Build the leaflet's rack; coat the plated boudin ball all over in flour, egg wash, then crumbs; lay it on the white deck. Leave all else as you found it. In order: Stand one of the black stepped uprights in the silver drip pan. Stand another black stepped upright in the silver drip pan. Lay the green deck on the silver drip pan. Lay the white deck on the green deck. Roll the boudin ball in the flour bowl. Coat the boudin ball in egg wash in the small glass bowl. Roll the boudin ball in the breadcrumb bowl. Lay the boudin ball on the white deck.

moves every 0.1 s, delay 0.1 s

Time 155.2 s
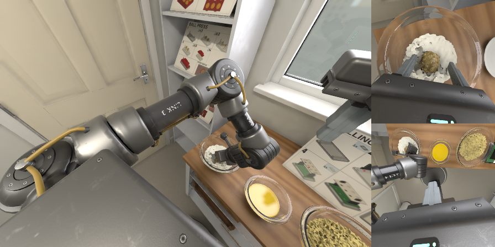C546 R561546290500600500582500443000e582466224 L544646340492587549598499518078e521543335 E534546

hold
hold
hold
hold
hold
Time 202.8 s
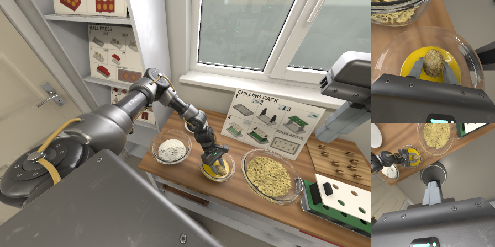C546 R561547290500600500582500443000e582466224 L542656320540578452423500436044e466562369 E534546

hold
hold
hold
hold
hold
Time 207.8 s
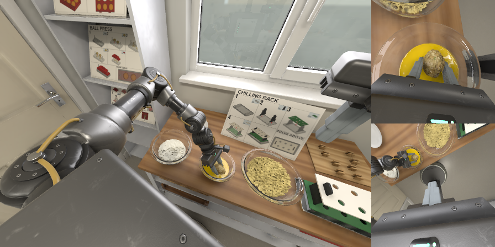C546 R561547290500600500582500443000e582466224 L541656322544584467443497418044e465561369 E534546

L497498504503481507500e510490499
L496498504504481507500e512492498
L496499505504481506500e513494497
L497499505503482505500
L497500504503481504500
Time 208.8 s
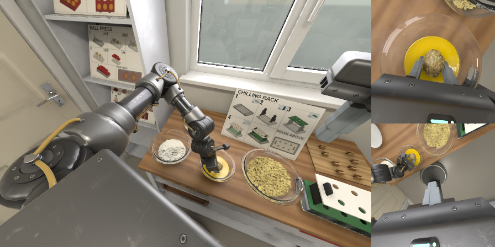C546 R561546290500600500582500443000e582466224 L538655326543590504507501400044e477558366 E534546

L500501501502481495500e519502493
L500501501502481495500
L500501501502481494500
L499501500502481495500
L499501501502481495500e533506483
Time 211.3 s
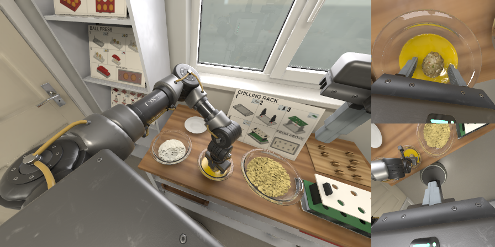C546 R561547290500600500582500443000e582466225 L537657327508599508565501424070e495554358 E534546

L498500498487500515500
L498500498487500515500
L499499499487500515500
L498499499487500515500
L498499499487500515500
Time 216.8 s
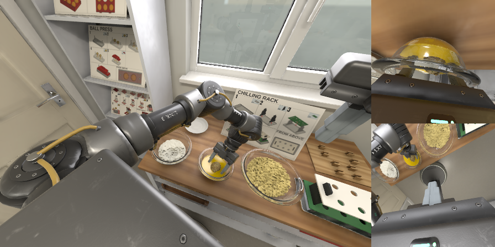C546 R561547290500600500582500443000e582466225 L535656325457582463564500423069e515561342 E534546

hold
hold
hold
hold
hold
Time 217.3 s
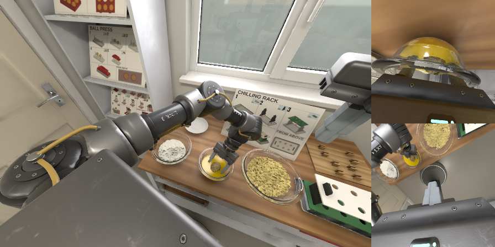C546 R561547290500600500582500443000e582466225 L535656325457582463564500423069e515561342 E534546

hold
hold
hold
hold
hold
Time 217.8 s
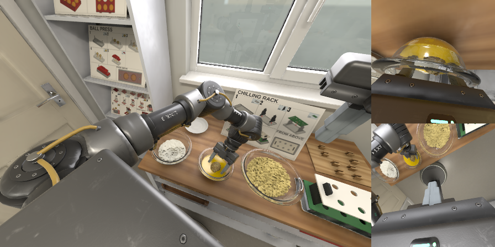C546 R561547290500600500582500443000e582466225 L535656325457582463564500423069e515561342 E534546

hold
hold
hold
hold
hold
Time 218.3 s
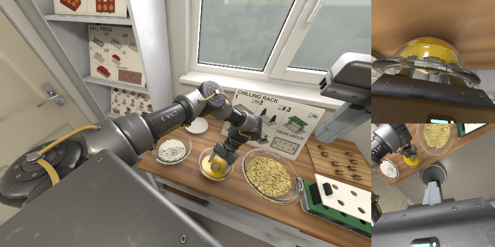C546 R561547290500600500582500443000e582466225 L535656325457582463564500423069e515561342 E534546

hold
hold
hold
hold
hold
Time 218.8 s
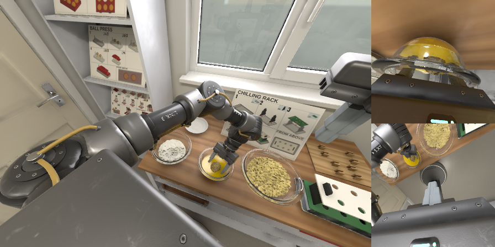C546 R561547290500600500582500443000e582466225 L535656325457582463564500423069e515561342 E534546

hold
hold
hold
hold
hold
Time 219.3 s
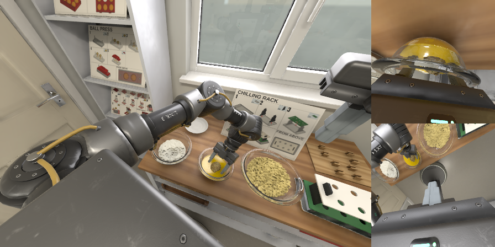C546 R561547290500600500582500443000e582466225 L535656325457582463564500423069e515561342 E534546

hold
hold
hold
hold
hold
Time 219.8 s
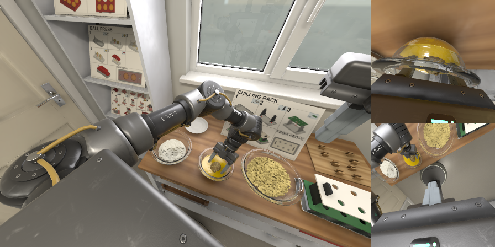C546 R561547290500600500582500443000e582466225 L535656325457582463564500423069e515561342 E534546

hold
hold
hold
hold
hold
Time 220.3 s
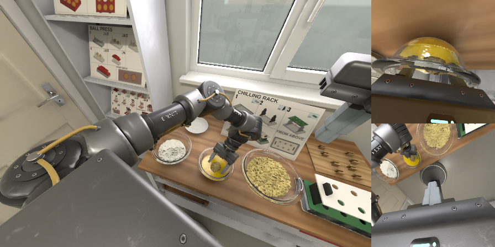C546 R561547290500600500582500443000e582466225 L535656325457582463564500423069e515561342 E534546

hold
hold
hold
hold
hold
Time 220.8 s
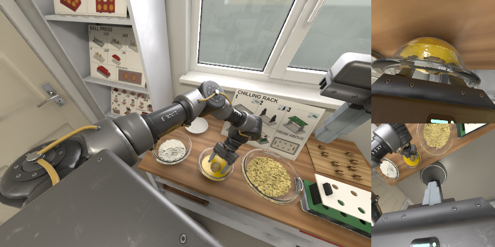C546 R561547290500600500582500443000e582466225 L535656325457582463564500423069e515561342 E534546

hold
hold
hold
hold
hold
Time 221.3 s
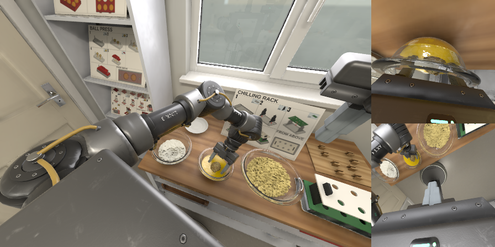C546 R561547290500600500582500443000e582466225 L535656325457582463564500423069e515561342 E534546

hold
hold
hold
L499501499500500501491
L499502499500500501474
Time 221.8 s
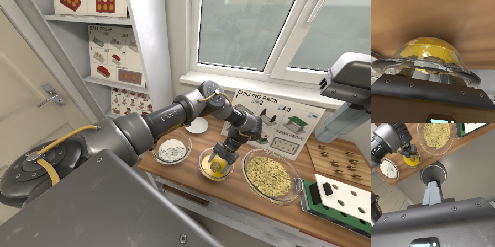C546 R561547290500600500582500443000e582466225 L535656325457582463564500423069e515561342 E534546

L499503499
L500501500500500500500
hold
L500500500501500499500
L499501501504500495500
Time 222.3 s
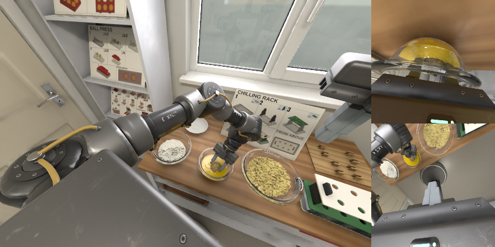C546 R561547290500600500582500443000e582466225 L535656325456582463564500423044e515562342 E534546

L500501501508500490500
L501500501511500487500
L501500501512500486500
L501500501512500486500e477487517
L502500501511500486500
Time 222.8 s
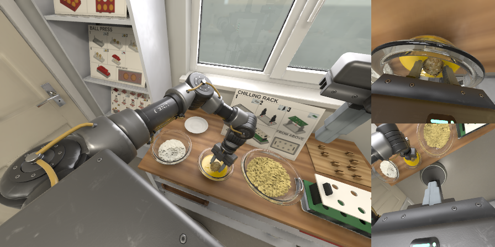C546 R561547290500600500582500443000e582466225 L535657325470592475564500423044e505558351 E534546

L502499501511500487497
L502499501511500487496
L501499501512500486509
L501500501511500486490
L501500501511500486500
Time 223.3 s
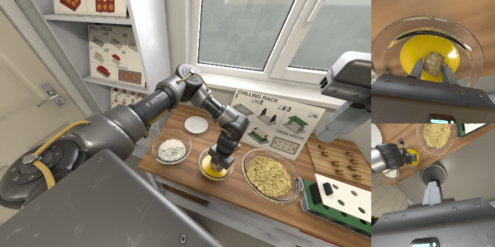C546 R561547290500600500582500443000e582466224 L536656326496600497564500423042e496554357 E534546

L501500501511500487490
L501499501512500487504
L501499501512500487506
L502499501512500486500
L501499501511500486500
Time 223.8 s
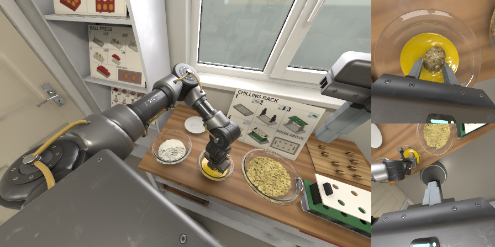C546 R561547290500600500582500443000e582466224 L537656326519597516564500423043e495555358 E534546

L501499501511500486500
L501499501512500487500
L501499501512500487500
L502498500511500487500
L502498500507500491500
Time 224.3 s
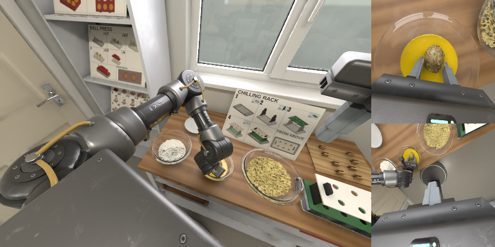C546 R561547290500600500582500443000e582466224 L537655327539586533564500423043e500559355 E534546

hold
hold
hold
hold
hold
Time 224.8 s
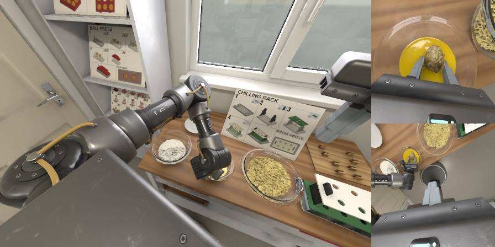C546 R561547290500600500582500443000e582466224 L538654327545581537564500423043e504561351 E534546

hold
hold
hold
hold
hold
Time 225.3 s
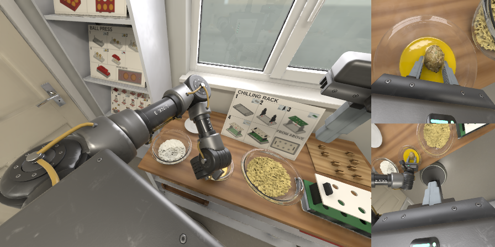C546 R561547290500600500582500443000e582466225 L538655327545581537564500423043e504561351 E534546

hold
hold
hold
hold
hold
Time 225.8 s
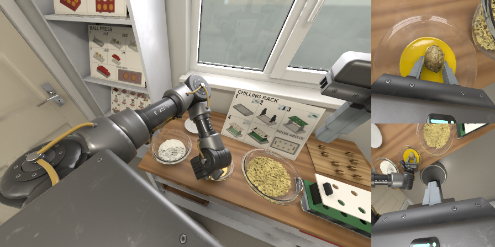C546 R561547290500600500582500443000e582466225 L538655327545581537564500423043e504561352 E534546

hold
hold
hold
hold
hold
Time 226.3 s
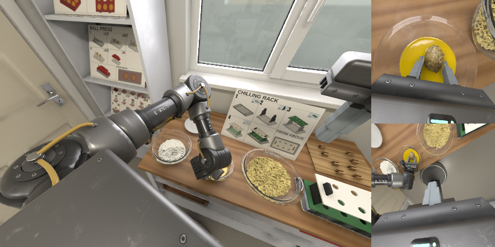C546 R561547290500600500582500443000e582466225 L538655327545581537564500423043e504561352 E534546

hold
hold
hold
hold
hold
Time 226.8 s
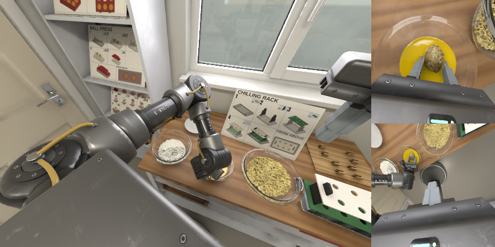C546 R561547290500600500582500443000e582466225 L537655327545581537564500423043e504561351 E534546

hold
hold
hold
hold
hold
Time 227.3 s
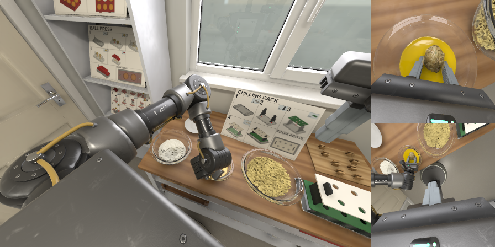C546 R561547290500600500582500443000e582466225 L537655327545581537564500423043e504561352 E534546

hold
hold
hold
hold
hold
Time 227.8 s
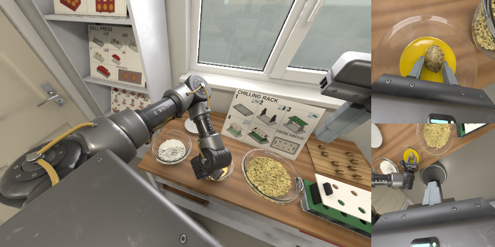C546 R561547290500600500582500443000e582466225 L537655327545581537564500423043e504561352 E534546

hold
hold
hold
hold
hold
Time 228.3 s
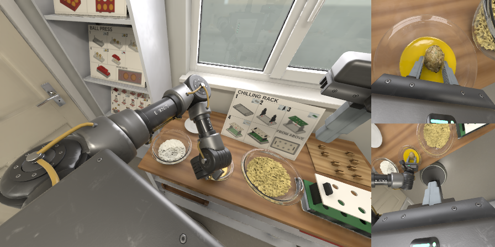C546 R561547290500600500582500443000e582466225 L537655327545581537564500423043e504561352 E534546

hold
hold
hold
hold
hold
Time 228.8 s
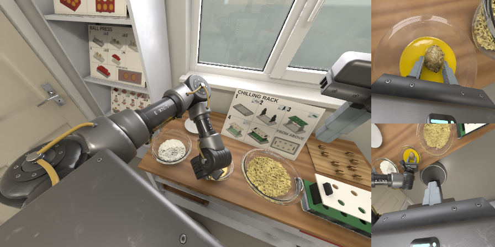C546 R561547290500600500582500443000e582466225 L537655327545581537564500423043e504561352 E534546

hold
hold
hold
hold
hold
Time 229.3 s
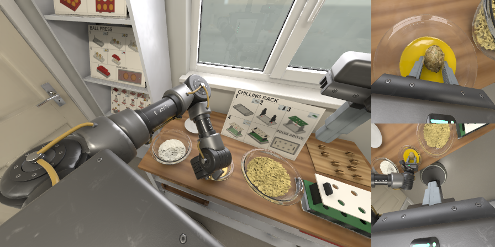C546 R561547290500600500582500443000e582466225 L537655327544581537564500423043e504561352 E534546

hold
hold
hold
hold
hold
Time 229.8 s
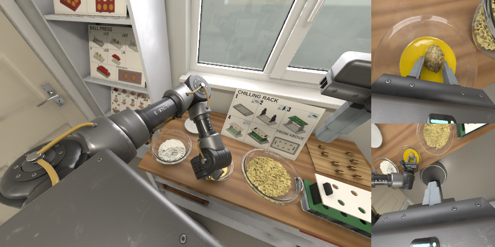C546 R561547290500600500582500443000e582466225 L537655327545581537564500423043e504561351 E534546

hold
hold
hold
hold
hold
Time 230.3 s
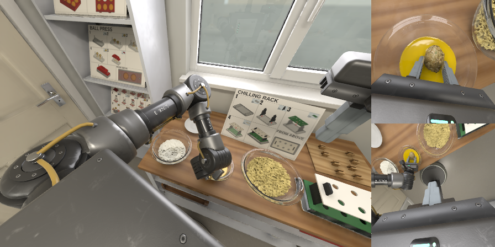C546 R561547290500600500582500443000e582466225 L537655327544581537564500423043e504561351 E534546

hold
hold
hold
hold
hold
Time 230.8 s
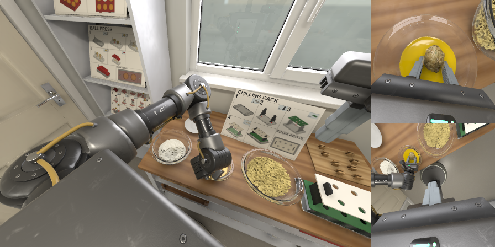C546 R561547290500600500582500443000e582466225 L537655327544581537564500423043e504561351 E534546

hold
hold
hold
hold
hold
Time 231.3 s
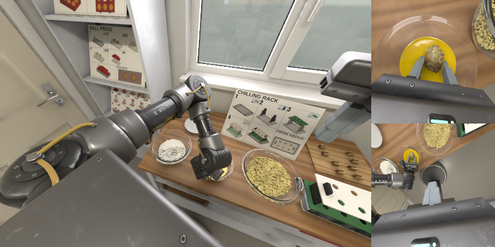C546 R561547290500600500582500443000e582466225 L537655327545581537564500423043e504561352 E534546

hold
hold
hold
hold
hold
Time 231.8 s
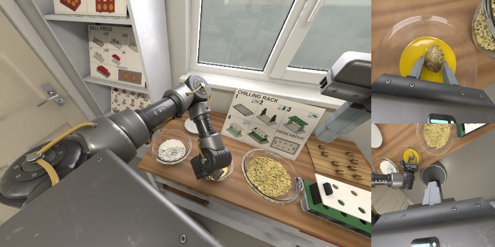C546 R561547290500600500582500443000e582466225 L537655327545581537564500423043e504561351 E534546

hold
hold
hold
hold
hold
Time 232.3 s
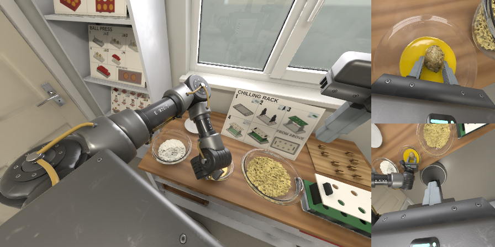C546 R561547290500600500582500443000e582466225 L537655327545581537564500423043e504561352 E534546

hold
hold
hold
L500501501501500499514
hold
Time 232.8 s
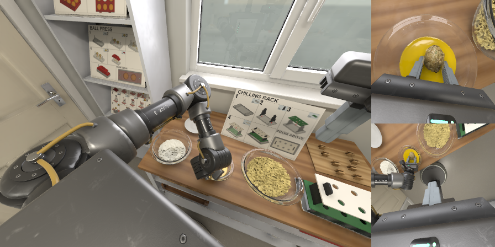C546 R561547290500600500582500443000e582466225 L537655327545581537564500423043e504561351 E534546

hold
hold
L501501501499499501500
L502502502497497503500
L504502504494495506500
